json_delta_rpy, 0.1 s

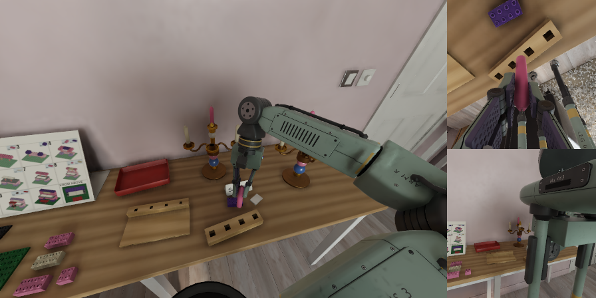R 523 -140 178, -25 17 -95, -56 -83 0, 17. Base. Camera 241 -19 561, 79 -18 -59, -22 -98 0

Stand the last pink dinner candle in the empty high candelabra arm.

{"arm": {"position": {"x": 11.7, "y": 3.1, "z": 14.8}, "rotation": {"roll": 0.2, "pitch": 0.0, "yaw": -4.1}, "grip": 0.10}}
